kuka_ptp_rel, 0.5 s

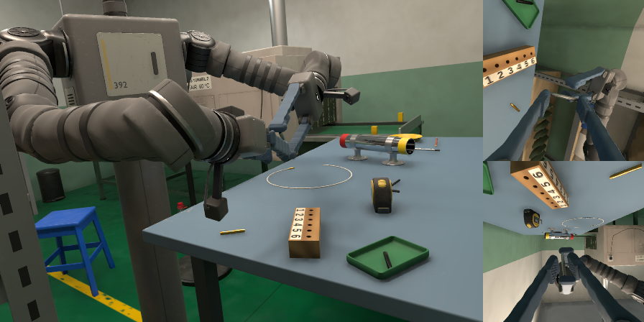R joints 61 13 -47 44 -99 110 -133, 611 11 172, -32 89 -32, -91 -38 -15, 16. L joints 52 47 -56 103 -97 51 -139, 585 62 184, 30 -83 -47, 15 -45 88, 49. Camera 1023 -377 283, -78 59 -21, 62 78 -10

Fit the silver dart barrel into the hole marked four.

R: PTP_REL {A1 -0.13, A2 -0.22, A3 0.22, A4 0.10, A5 0.22, A6 -0.41, A7 0.55}
L: PTP_REL {A1 -0.22, A2 0.11, A3 0.16, A4 0.14, A5 0.23, A6 -0.35, A7 -0.23}
L: GRIP(45.0)
